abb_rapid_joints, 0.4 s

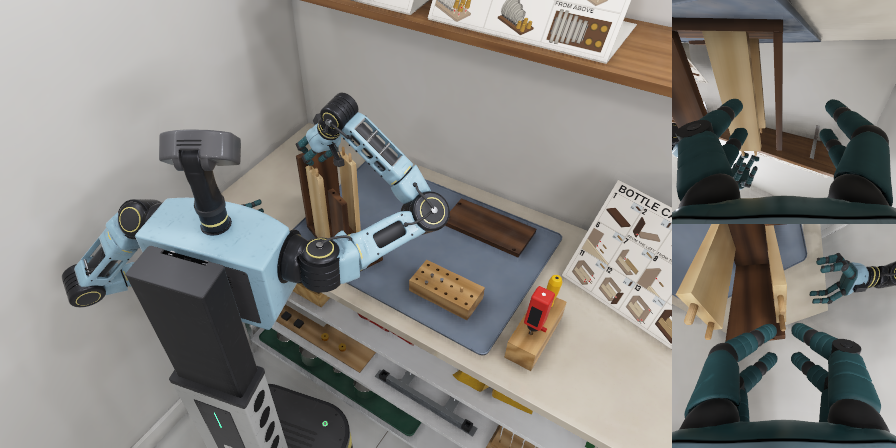R joints 85 42 -45 117 -80 96 116, 410 -72 354, 24 49 -84, -79 60 13, 15, tips 18 -15 131, 19 16 131, -19 16 131, -19 -16 131. L joints -42 40 -17 140 -121 -5 47, 364 90 117, 81 -59 0, 59 81 0, 86, tips 19 51 131, 19 -51 131, -19 -51 131, -19 51 131. Torso joints 714. Base. Camera -655 -645 1291, 63 32 -71, 37 -92 -8
T_ROB_R: MoveAbsJ [85.2,42.1,-45.2,117.1,-80.4,96.1,115.8], vmax, fine, tool0;
T_ROB_R: g_MoveTo 14.7;
T_ROB_R: Set_thumb [18.1,-15.2,130.7];
T_ROB_R: Set_index [18.6,15.6,131.1];
T_ROB_R: Set_middle [-18.6,16.0,130.6];
T_ROB_R: Set_ring [-18.6,-15.7,130.6];
T_ROB_L: MoveAbsJ [-41.6,40.4,-17.1,139.9,-120.9,-5.3,46.6], vmax, fine, tool0;
T_ROB_L: g_MoveTo 86.1;
T_ROB_L: Set_thumb [18.7,51.1,131.3];
T_ROB_L: Set_index [18.6,-51.2,131.3];
T_ROB_L: Set_middle [-18.6,-51.3,131.3];
T_ROB_L: Set_ring [-18.6,50.9,131.1];
Set_torso [714.4];
Set_base [0.0,0.0,0.0];

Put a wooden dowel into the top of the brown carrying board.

T_ROB_R: MoveAbsJ [90.7,41.5,-42.5,112.7,-75.6,101.0,115.8], vmax, fine, tool0;
T_ROB_R: g_MoveTo 17.4;
T_ROB_R: Set_thumb [18.1,-17.2,130.8];
T_ROB_R: Set_index [18.6,16.7,131.1];
T_ROB_R: Set_middle [-18.6,17.0,130.6];
T_ROB_R: Set_ring [-18.6,-15.8,130.6];
T_ROB_L: g_MoveTo 86.4;
T_ROB_L: Set_thumb [18.7,51.6,131.6];
T_ROB_L: Set_index [18.6,-51.6,131.2];
T_ROB_L: Set_middle [-18.6,-52.0,131.2];
T_ROB_L: Set_ring [-18.6,50.9,131.0];
Set_base [0.0,-0.2,0.0];
